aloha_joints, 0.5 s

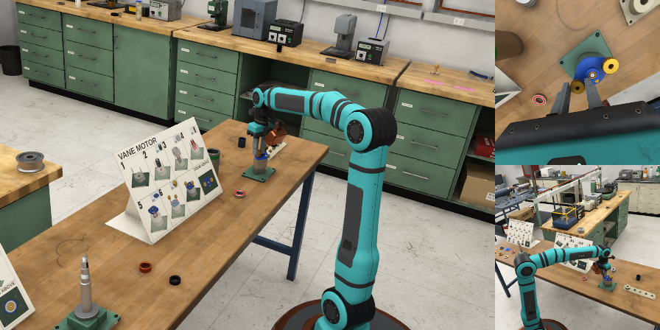R joints 49 3 101 0 76 169, 469 -468 117, 0 0 -100, -61 -79 0, 28. Camera 267 1308 924, 12 -89 -44, -98 -18 11
[0.853, 0.050, 1.766, 0.001, 1.320, 2.946, 0.25]

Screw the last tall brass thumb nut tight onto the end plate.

[0.855, 0.054, 1.765, 0.007, 1.327, 2.090, 0.31]
